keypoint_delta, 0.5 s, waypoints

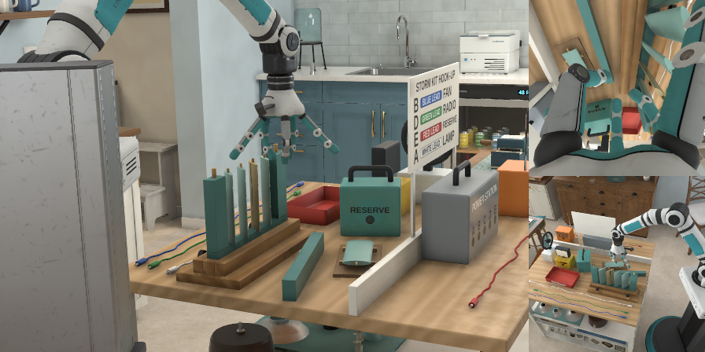R 26 366 1869, -1 100 0, -15 0 99, 42, tips 0 -29 146, 113 -37 129, 17 24 147, -17 24 147, -111 -36 131. Base. Camera 620, -1 21 98, 100 4 0

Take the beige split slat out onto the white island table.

R484489520475501496522501503t500500501i499500501m500500500r500500500l498499498 B500500500
